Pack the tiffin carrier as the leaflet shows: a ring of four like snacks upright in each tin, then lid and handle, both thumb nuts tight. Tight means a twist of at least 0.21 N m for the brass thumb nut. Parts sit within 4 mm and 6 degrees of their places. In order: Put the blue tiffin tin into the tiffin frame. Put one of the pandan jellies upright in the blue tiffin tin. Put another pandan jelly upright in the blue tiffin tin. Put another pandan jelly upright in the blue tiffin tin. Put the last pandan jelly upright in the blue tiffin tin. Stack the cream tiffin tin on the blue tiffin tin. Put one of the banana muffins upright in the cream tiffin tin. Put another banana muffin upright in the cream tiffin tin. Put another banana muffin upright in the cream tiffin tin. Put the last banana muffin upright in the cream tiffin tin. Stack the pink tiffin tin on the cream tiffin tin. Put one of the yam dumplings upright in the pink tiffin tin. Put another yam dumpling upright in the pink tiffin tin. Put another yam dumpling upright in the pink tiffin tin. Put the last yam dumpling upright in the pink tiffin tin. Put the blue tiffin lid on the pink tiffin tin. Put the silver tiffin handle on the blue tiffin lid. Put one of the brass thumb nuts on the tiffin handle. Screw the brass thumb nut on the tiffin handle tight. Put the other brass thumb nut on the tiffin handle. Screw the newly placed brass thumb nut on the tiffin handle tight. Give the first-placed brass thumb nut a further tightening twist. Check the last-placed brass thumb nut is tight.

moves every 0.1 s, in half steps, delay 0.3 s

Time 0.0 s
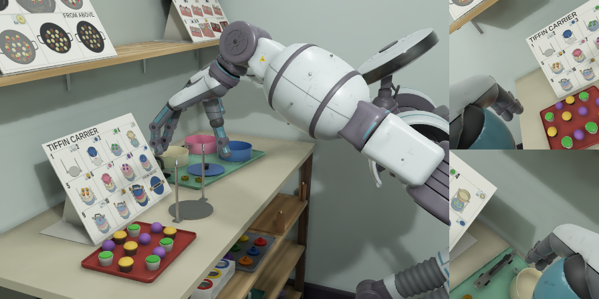C517 R480594681500600500403500524119t521486652i530630654m506630655e577588751 L482578504501600500597499476119t521513652i530370654m506370654e592573440

hold
R500496500 L500496500
R500486500e490512492 L502486501e503486499
R503472499e486512486 L503474499e506470500
R503462499e487502484 L503462499e508456501
R502454501e485492484 L502454501e510446502
R500444500e484484481 L500444500e511438504
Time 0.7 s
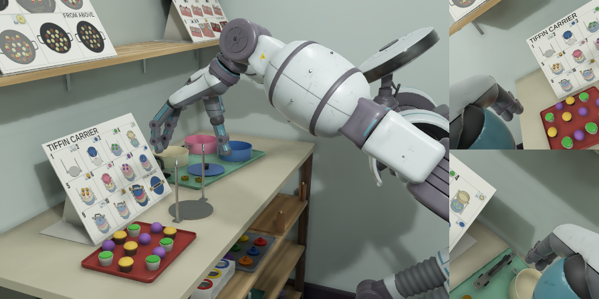C517 R480593681500600500403500524119t521486652i530630654m506630655e576589751 L482577504501600500597499476119t521513652i530370654m506370654e592572440

R500458500502500501500e490484486 L500458500e508450501
R500462500e493480489 L500460500e509454499
R499458497e495476490 L498460499501500503500e508452501
R498458499500500500500e495474490 L500458500e508452501
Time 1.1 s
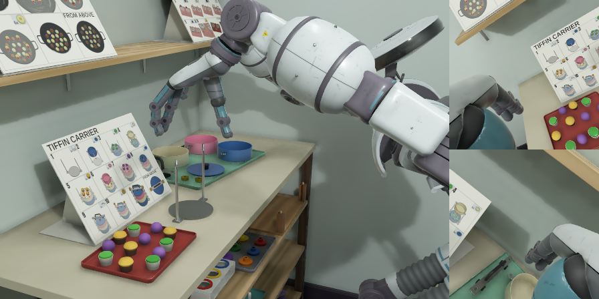C517 R480581681500600500403500524119t521486652i530630654m506630655e573588747 L483566504501600500597499476119t521513652i530370654m506370654e594560440

R500458500e495474490 L502458501e506454500
R500460500e497472490 L500460500500500500500e504454501
R501458498e497472490 L500458500e504452501
R500458500e497472490 L500456500e506450502
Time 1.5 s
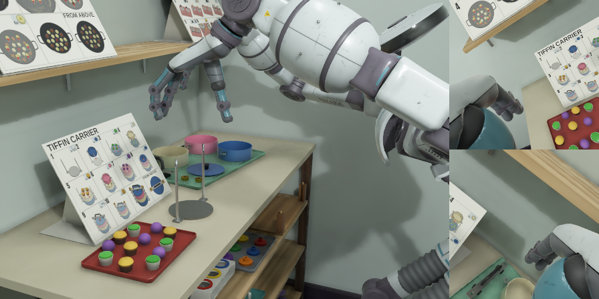C517 R480573681499600500403499524119t521486652i530630654m506630655e572583745 L483558504500600500597500476119t521513652i530370654m506370654e596550441

R500458500e497470490 L500458500e506450502
R500462500e497472490 L500460500e506452502
R500462500e497474490 L500462500e506456500
R500462500e499474491 L500464500e506456500
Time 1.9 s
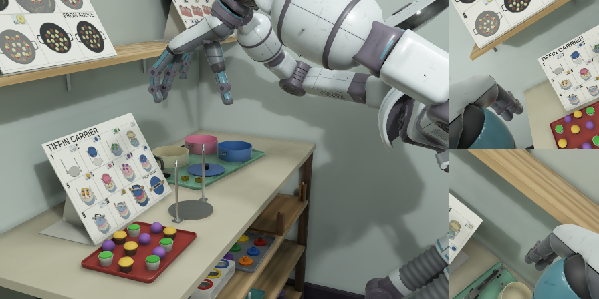C517 R480565680499600500403499524119t521486652i530630654m506630655e571577743 L483550504500600500597500476119t521513652i530370654m506370654e597539441

R500462500e500474489 L500464500e506454500
R500458500e499472487 L500458500e506448500
R500460500e499472485 L500456500e506444500
R498468499e501476485 L498464499e506446500
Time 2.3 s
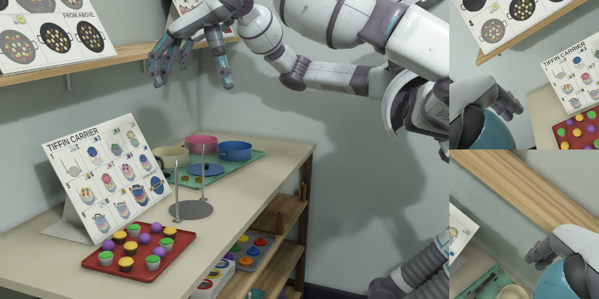C517 R480557681499600500403499524119t521486652i530630654m506630655e571571741 L483542504500600500597500476119t521513652i530370654m506370654e598529441

R498482499e501488485 L497480501e504460500
R497496501e497504486 L496494500e500480500
R497504501501500498500e493512489 L496502500501500498500e497496501
L498502499
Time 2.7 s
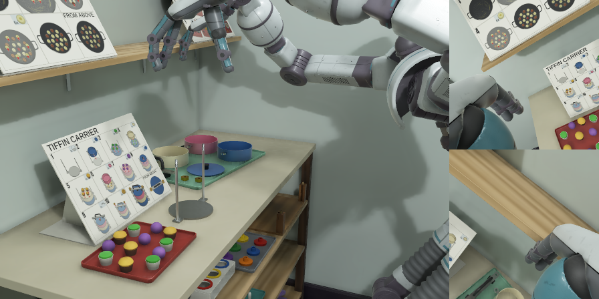C517 R480548680499600500403499524119t521486652i530630654m506630655e570565738 L483532504500600500597500476119t521514652i530370654m506370654e599518442

R498496499
L503494499499500502500
hold
Rt500498500i500503499m500501500
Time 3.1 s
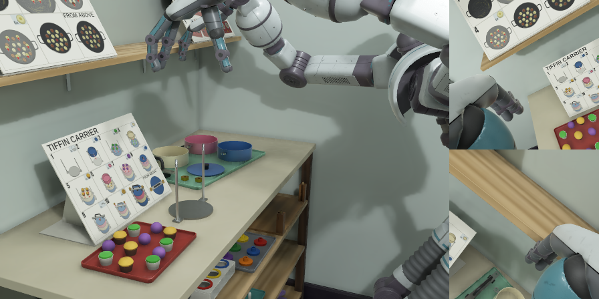C517 R480549681500600500403500524119t521486652i530630654m506630655e570567736 L482533504501600500597499476119t521513652i530370654m506370654e599515442

Rt500490496i500512494m500507496
Rt499481490i500521487m500512492
Rt502475483i500525481m500523483
Rt501479484i500520482m500526481
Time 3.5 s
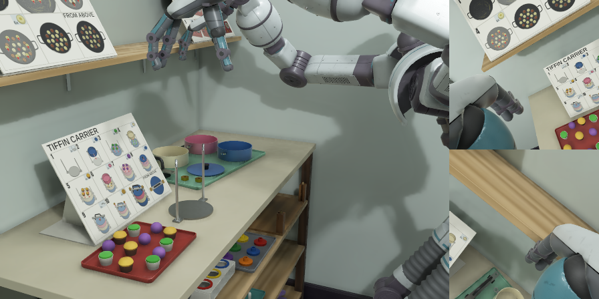C517 R480548681500600500403500524119t521485651i530631653m506631654e570566736 L482532504500600500597500476119t521513652i530370654m506370654e599516442

Rt501487487i500512487m500523484
Rt497494493i500508492m500522486 L497500501
Rt499498497i500506494m499523487
Ri499507494m499526486
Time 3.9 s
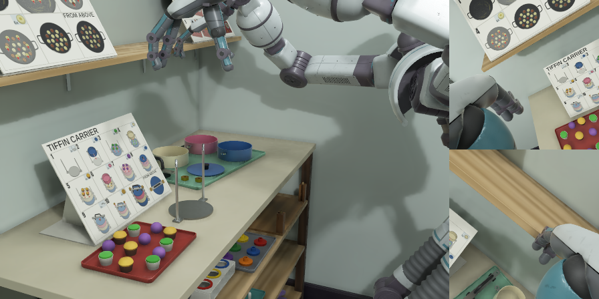C517 R481549680501600500403501524119t522459635i530654636m506640643e570567736 L483532504500600500597500476119t521513652i530370654m506370654e599516442

Ri499507494m499529484
Ri499508494m499532481 L497502501
Rm499534479 L502502501e506496500
Ri499507495m499534479 L506500500498502499500e511496498
Ri499507495m499536476 L509498499498504499500e516494497
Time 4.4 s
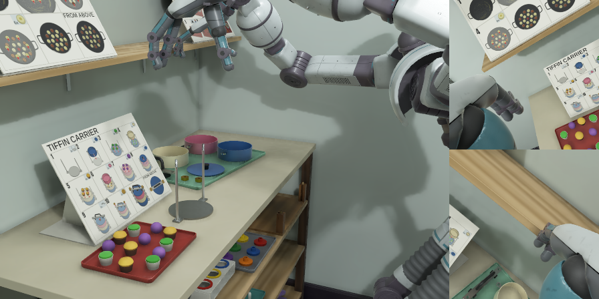C517 R482550680503600500403503524119t521456630i530657632m506643640e570567735 L483532504500600500597500476119t521513652i530370654m506370654e599516442

Rm499538473 L511500498498506499500e519494496
Rm499539471 L516500497498506499500e523494496
Rm499539471 L519500496498506499500e525496497
Rm499539471 L521500495499506497500e527496495
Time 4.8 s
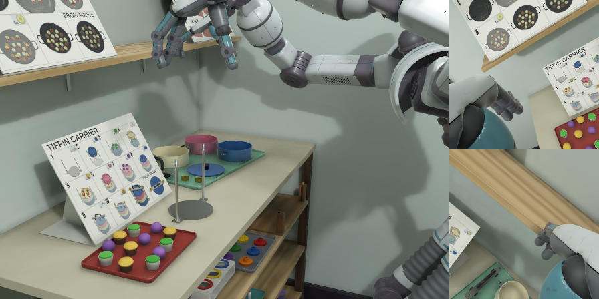C517 R482550680504600500403504524119t521456630i530660630m506647638e569567735 L485531504500600499597500475119t521513652i530370654m506370654e601515441

Rm499538472 L523502496499506497500e532496495
Ri500501499m498536472 L521502495501506498500e534496494
Rm498536472 L521504495501508498500e534500494
Ri500500501 L522502493e536500494
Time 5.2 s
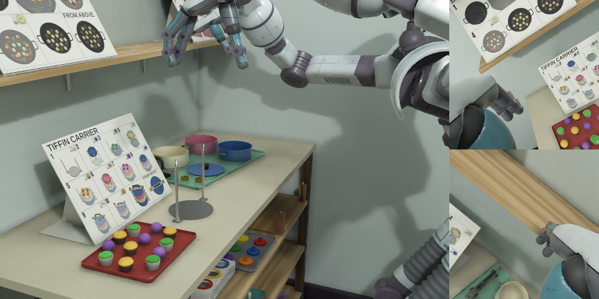C517 R483549679503600500403503524119t521456630i529663628m507651636e570567735 L490531503500600498596500471119t521513652i530370654m506370654e606514440

Ri500499501 L524506494499506497500e534502496
Ri501498502m497535472 L521506495501506498500e534502496
Ri501497502m497535471 L517506494501506498500e532504495
L515508495501506498500e527504495
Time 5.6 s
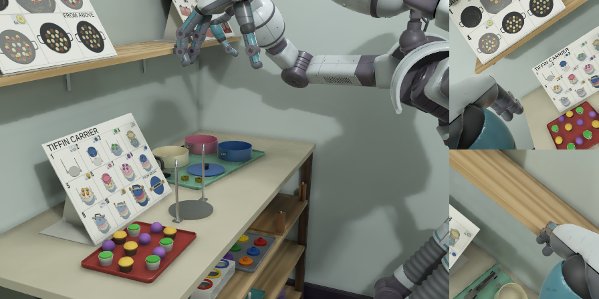C517 R483549679502600500403501524119t521456630i529663627m507654636e570567736 L498530501500600499594500466119t521513652i530370654m506370654e614514439

Ri500498501m496535471 L512508496e526506495
L510508497501504498500e521506495
L505508498e519506496
L500506500501502498500e513504499
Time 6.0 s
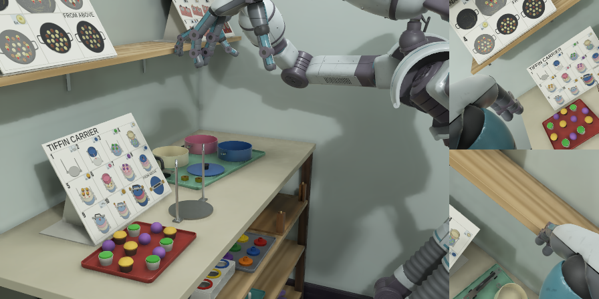C517 R483549679501600500403501524119t521456630i530661630m507655636e570567736 L504531499499600499592500462119t521513652i530370654m506370654e620515438

L495506502501502498500
hold
Rm496535471 L490504505
hold
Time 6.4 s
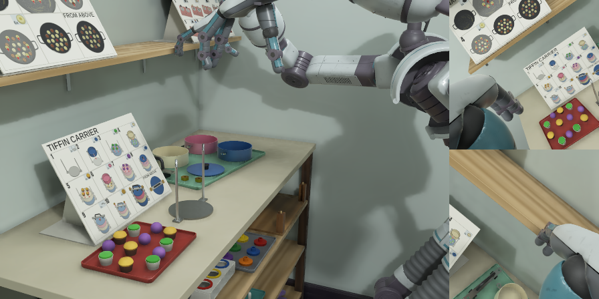C517 R483549679501600500403501524119t521456630i530660630m506655636e570567736 L508532498499600500592500460119t521513652i530370654m506370654e624517437

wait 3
L486506503
L483506504
L481506506
L480506507
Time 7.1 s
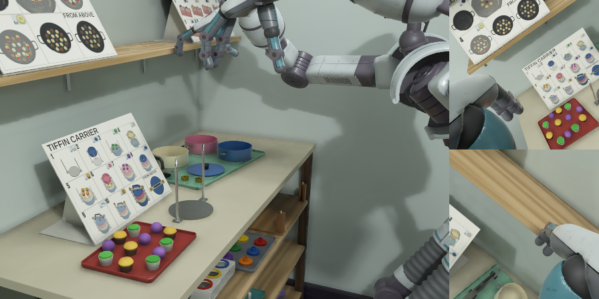C517 R483549679501600500403501524119t521456630i530660630m506655636e570567736 L509532498500600500591500459119t521514652i530370654m506370654e625517437

Rm496534471 L483506506
hold
hold
hold
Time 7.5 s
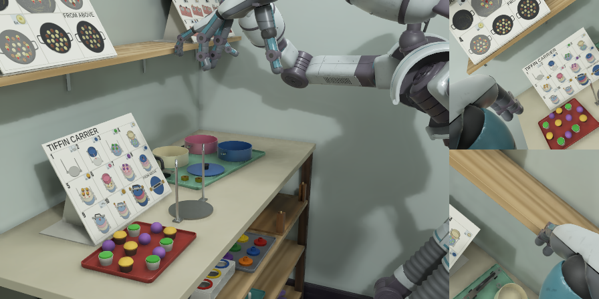C517 R483549679501600500403501524119t521456630i530660630m506655636e570567736 L507532498500600500591500459119t521513652i530370654m506370654e623517437

Li499500500m500506500
Li496500500m500535495
Li494500499m501565470
Li493500499m502563449
Lm503538447
Lm502513467
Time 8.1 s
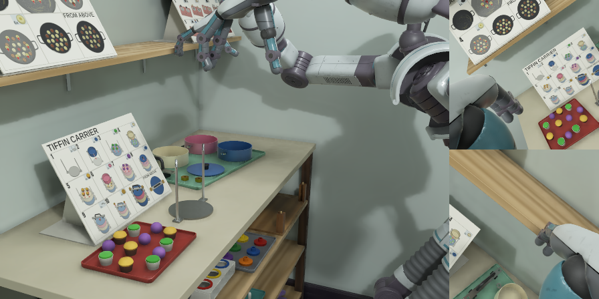C517 R483549679501600500403501524119t521456630i530660630m506655636e570567736 L507532498500600500591500459118t521514652i529371654m506381654e623517437

hold
Lm500501496
hold
hold
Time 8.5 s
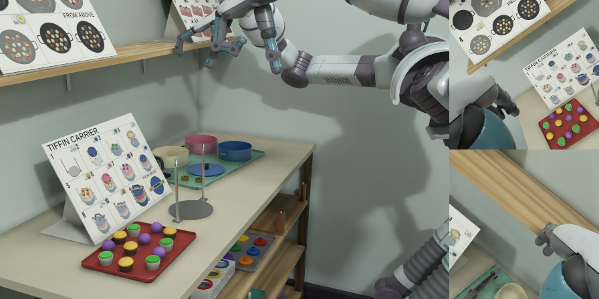C517 R483549679501600500403501524119t521456630i530660630m506655636e570567736 L507532498500600500591500459086t521514652i522370653m508445597e623517437

hold
Rm495534471
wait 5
R480508520t500501500i500499501m498523485e515488516 L481524512t500499500i500508502
R485530529t500505504i500495505m500505500e537486538 L470546523t500496501i500512502
R493560542m500499503e558488556 L459574534501508498500t500493501i500514501
R500594551t500505504i500496504m497497503e564516556 L452592542501516496500t500490501i500511500
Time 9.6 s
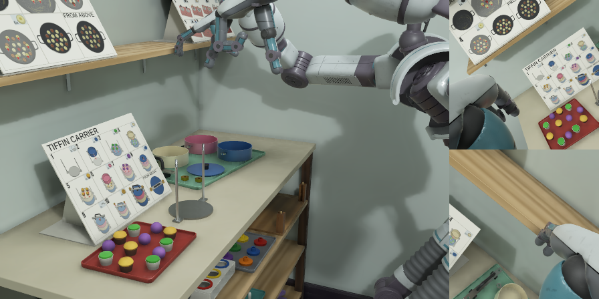C517 R483549679501600500403501524119t521456630i530660630m505655636e570567736 L507532498500600500591500459086t521514652i522370653m508446593e623517437

R507610554t500504505i500496504e563542547 L447602544502518494500t500489501i500510500
R517600545495506496500t500504502i500498501m499497500e559548537 L452600542504518495500t500489500i500510500
R529588543496518499500t500509505i500494503m500495502 L463600535504520495500t500489500i500511500
R534586545498530499500t500500501i500499501m500500501 L466600532504520495500t500489500i500511500
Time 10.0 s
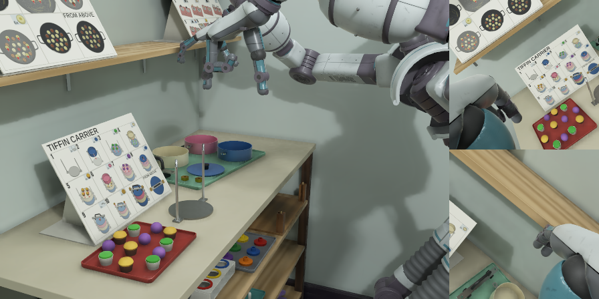C517 R484556683498600503403497523119t521460633i530656634m508654638e581567746 L502543502501600501590500456073t522508653i522385654m508446593e617522436

R530586552500534500500t500501501i500500501m500501500 L461600535504518495500t500489500i500511500
R521590557500536500500t500504503i500497502m500499500 L455602541502518494500t500489500i500505500
R519590563500536500500t500498500i500500501m500501500e548530520 L454602542501520496500t500490500i500504500
R521586563500536500500i500501500m500501500e548522520 L455602541501520496500t500490500i500504500
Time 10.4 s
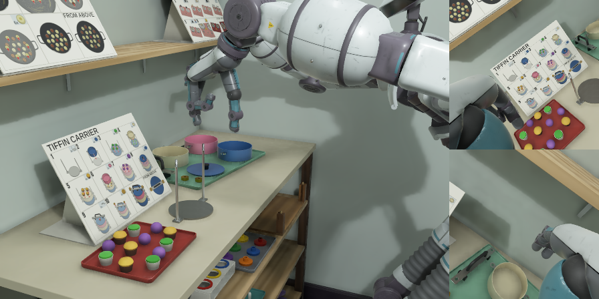C517 R489579695500600500406500535119t521467639i530650638m506650640e592577753 L492567512506600503581497442050t522493653i522399654m508446593e602537436

R525578565500536500500 L459598540500518494500t500499500m500500499
R526578567500536500500 L461598541500518494500t501489498i502515498m500500497
R523580569500536500500 L458600542500520494500t499500500i500501500m500500501
R521580570500536500500 L457600541500520496500t499500500i500499500m500500501
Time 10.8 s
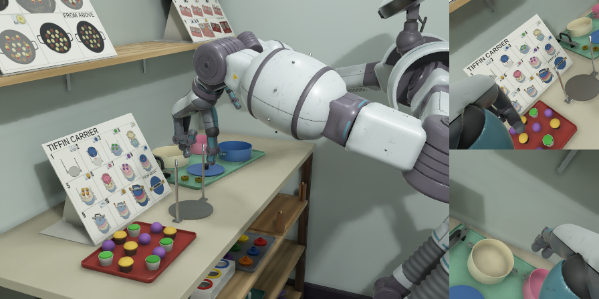C517 R493598707499600500419500558119t521466639i530651639m506652639e603584757 L483589520510599504572496431034t522480653i522406654m508446593e586565440

R521580568500538500500 L456600543500518496500t500501501i499493501
R521580568500538500500e530520505 L457598541500518496500t500499500
R522578566502536501500e526518504 L457598541500518496500
R520576565502534501500e525520503 L457598539500516496500
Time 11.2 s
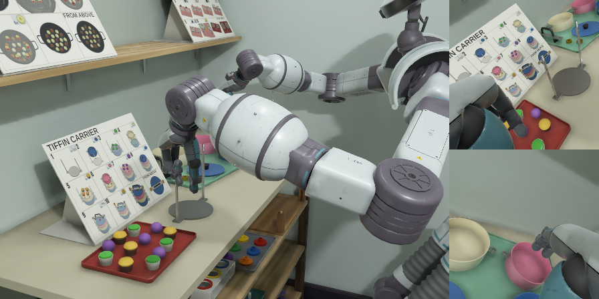C517 R498615722499600499437500578119t521463638i530652638m506652639e612589759 L475610529515599503562493422028t521477653i522411654m508446593e573586450

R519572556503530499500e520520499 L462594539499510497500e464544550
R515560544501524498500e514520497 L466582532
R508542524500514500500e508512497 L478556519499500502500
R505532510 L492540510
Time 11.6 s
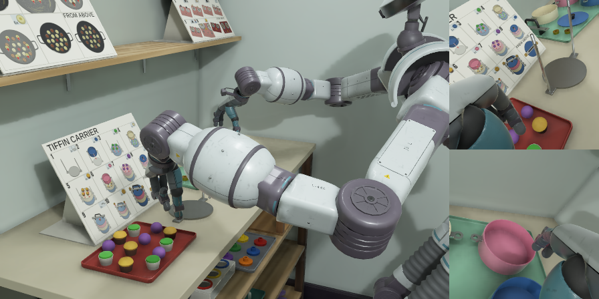C517 R503631736498600499460500592119t521463638i530652638m506652639e618594760 L466630538520598502551491414028t521476653i522408655m508446593e562600463

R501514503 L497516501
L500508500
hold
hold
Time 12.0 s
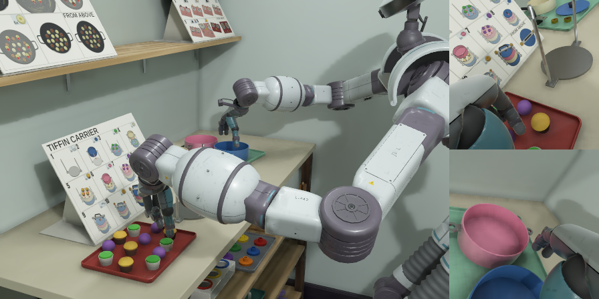C517 R504641742499600499471500596119t521463638i530652638m506652639e620597760 L461644543520598501549491413028t521476653i522408655m508446593e559605469

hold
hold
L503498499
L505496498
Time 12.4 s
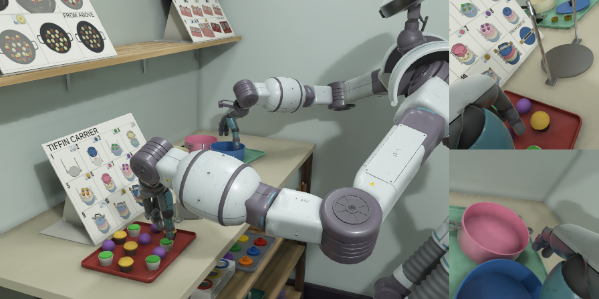C517 R505642742499600500471500596119t521463638i530652638m506652639e621597760 L461645543520598501549491413028t521476653i522408655m508446593e559606469

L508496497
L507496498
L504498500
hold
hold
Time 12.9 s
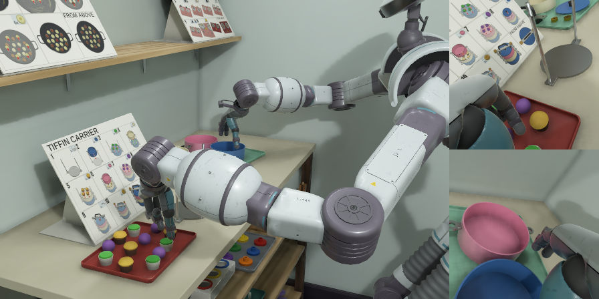C517 R505642742499600500471500596119t521463638i530652638m506652639e621597760 L462644542520598501549491413028t521476653i522408655m508446593e560605468

R499498497
R497490492
R493484485501498498500
R489486479
R487496478501498498500
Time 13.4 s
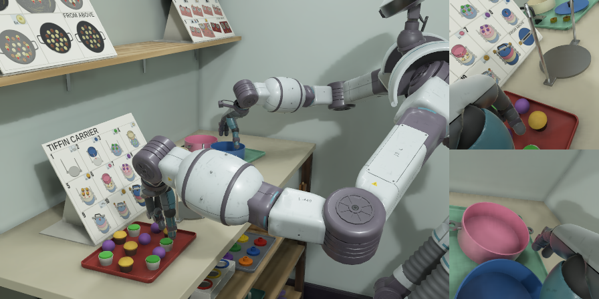C517 R505642742499600500471500596119t521463638i530652638m506652639e620597760 L462644542520598501549491413028t521476653i522408655m508446593e560605468

R490508486
R496516494
R500514500
hold
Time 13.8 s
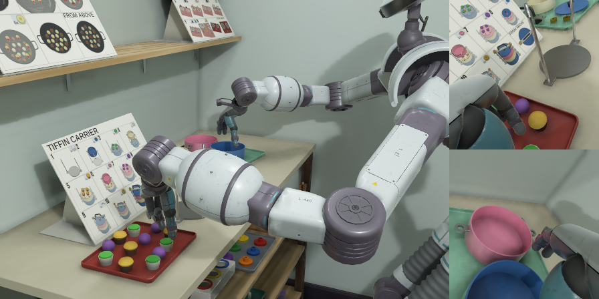C517 R503640738500600500469500595119t521463638i530652638m506652639e617598758 L462644542520598501549491413028t521476653i522408655m508446593e560605468

hold
hold
R500510500
R499520502t500502502i500498502m500498502
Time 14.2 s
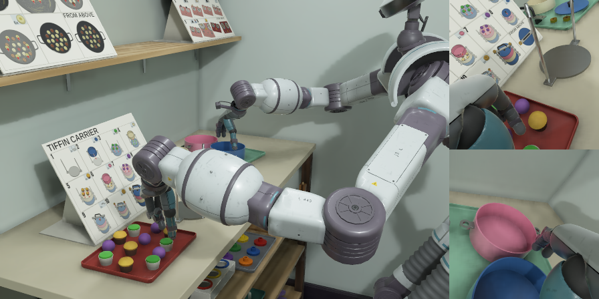C517 R502642737500600500469500595119t521463638i530652638m506652639e616599757 L462644542520598501549491413028t521476653i522408655m508446593e560605468

R499526502t500506503i500494504m500495504
R499522502i500494505m500495504
R500514500i500494504m500495504
Rt500501501i500494505m500495504
Ri500492505m500495504
